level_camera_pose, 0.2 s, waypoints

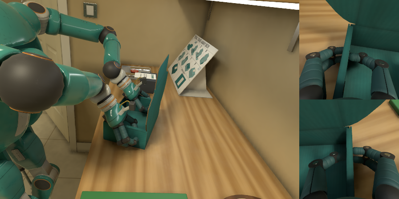R 6 440 540, 64 76 -11, -22 4 -98, 7, tips 0 -10 126, 12 14 128, -12 14 128. L 54 441 752, 75 66 -10, -12 0 -99, 5, tips 0 7 125, 12 -14 132, -12 -15 132. Base. Camera 466, 5 46 89, 99 -11 0
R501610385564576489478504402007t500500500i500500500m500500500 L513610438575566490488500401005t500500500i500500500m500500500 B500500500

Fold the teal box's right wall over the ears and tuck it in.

R501610385565576496478513403000t500509494i500492498m500491498 L513612438574567491488499401000t500489493i500514493m500518490
